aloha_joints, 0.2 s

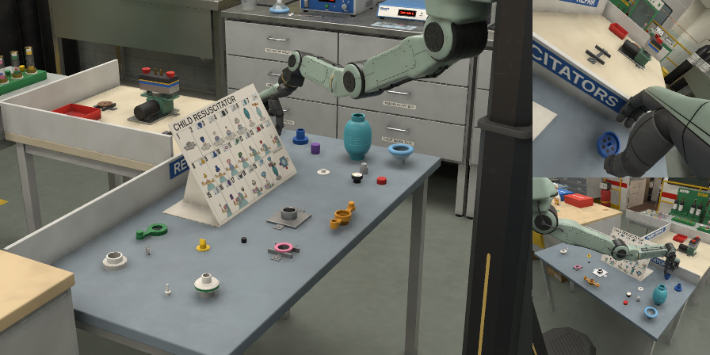R joints 19 56 35 19 -58 -32, 860 -195 77, 0 0 -100, 99 13 0, 64, tips 19 14 149, 30 97 150, 8 98 150, -14 48 80. Torso joints 562. Base. Camera -915 1670 994, 64 -67 -39, -73 -68 -2
[0.336, 0.978, 0.603, 0.326, -1.013, -0.557, 0.56, 0.019, 0.014, 0.149, 0.030, 0.097, 0.150, 0.008, 0.098, 0.150, -0.014, 0.048, 0.080, 0.562, 0.000, 0.000, 0.000]

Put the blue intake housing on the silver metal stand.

[0.339, 0.977, 0.562, 0.337, -0.975, -0.576, 0.56, 0.020, 0.014, 0.149, 0.031, 0.097, 0.150, 0.008, 0.098, 0.150, -0.014, 0.048, 0.079, 0.562, 0.000, 0.000, 0.000]
